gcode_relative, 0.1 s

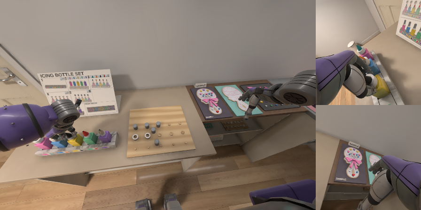R 332 -450 1062, 0 0 -100, 88 -48 0, 96, tips 15 -12 123, 21 106 124, 4 106 125, -13 107 122. L 380 384 937, 0 1 -100, -1 -100 -1, 25, tips 16 -25 125, 24 -66 126, 5 -64 125, -10 -40 60. Base. Camera 85 -12 1429, 65 -10 -75, -15 -99 0

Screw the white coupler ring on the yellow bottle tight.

T2 G91 G1 X0.0 Y0.0 Z0.0 A-0.2 B0.1 C-11.6 S9.9
T2 M100 (thumb) 0.1 -2.9 -1.5
T2 M100 (index) -0.5 1.1 -0.5
T2 M100 (middle) 0.0 1.8 -1.0
